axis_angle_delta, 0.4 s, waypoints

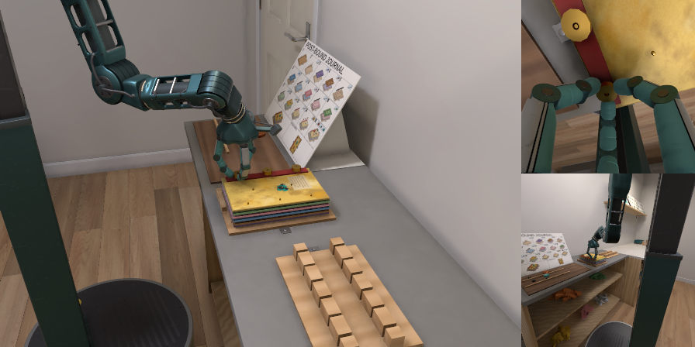R 352 -254 75, -1 0 -100, -91 -42 1, 19, tips 0 -19 152, 14 8 151, -16 9 152. Base. Camera -73 -1148 630, 42 76 -49, 88 -48 0

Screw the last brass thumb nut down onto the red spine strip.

rotation: -0.01 0.00 -1.00 52.5; gripper: 0.4; thumb: 0.0 0.1 -0.1; index: -0.1 -0.1 -0.1; middle: 0.1 -0.1 -0.1
base: 0.0 0.0 0.0
